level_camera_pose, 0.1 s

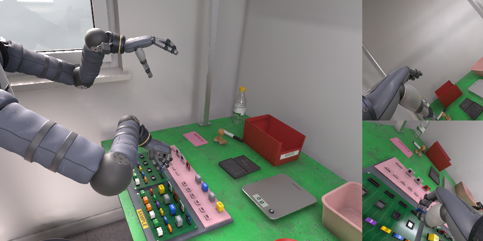R -58 609 782, 8 99 -14, 91 -2 42, 3, tips 15 37 124, 24 56 125, 7 55 125, -10 42 56, -22 42 51. L -58 230 868, 66 74 13, -73 67 -15, 96, tips 15 12 123, 21 -106 124, 4 -106 125, -13 -107 122, -28 -104 102. Base. Camera 1421, 1 46 89, 100 -3 0
R485652446508599486591498542003t500500500i500500500m500500500r500500500l500500500 L485557467566574513427567485096t500500500i500500500m500500500r500500500l500500500 B500500500

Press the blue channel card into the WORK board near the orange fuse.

R485652445508599486591498542000t501512496i499495498m499493497l501500500
